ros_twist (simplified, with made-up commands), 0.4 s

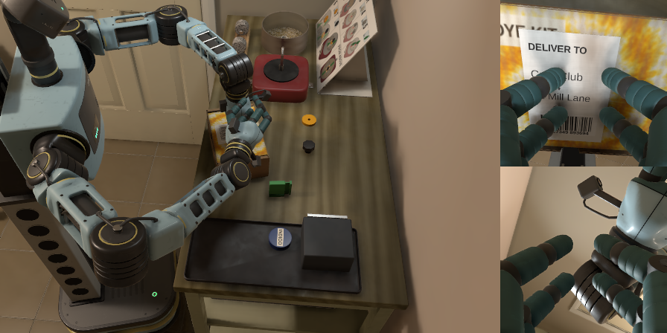R 514 -69 263, 39 92 2, -82 35 -45, 16, tips 18 -16 131, 19 16 131, -19 16 131, -19 -16 131. L 491 8 101, 3 0 -100, 9 -100 0, 27, tips 19 22 131, 19 -22 131, -19 -22 131, -19 22 131. Base. Camera 361 -872 1040, 11 62 -78, 98 -18 0

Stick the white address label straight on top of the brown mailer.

right_twist: {linear: {x: -0.001, y: 0.000, z: 0.001}, angular: {x: 0.00, y: 0.00, z: 0.00}}
right_gripper: {position: 0.016}
right_thumb: {thumb_x: 0.000, thumb_y: 0.000, thumb_z: 0.000}
right_index: {index_x: 0.000, index_y: 0.000, index_z: 0.000}
right_middle: {middle_x: 0.000, middle_y: 0.000, middle_z: 0.000}
right_ring: {ring_x: 0.000, ring_y: 0.000, ring_z: 0.000}
left_twist: {linear: {x: -0.061, y: 0.008, z: -0.026}, angular: {x: 0.00, y: 0.00, z: -0.12}}
left_gripper: {position: 0.027}
left_thumb: {thumb_x: 0.000, thumb_y: 0.000, thumb_z: 0.000}
left_index: {index_x: 0.000, index_y: 0.000, index_z: 0.000}
left_middle: {middle_x: 0.000, middle_y: 0.000, middle_z: 0.000}
left_ring: {ring_x: 0.000, ring_y: 0.000, ring_z: 0.000}
cmd_vel: {linear: {x: 0.000, y: 0.000}, angular: {z: 0.000}}
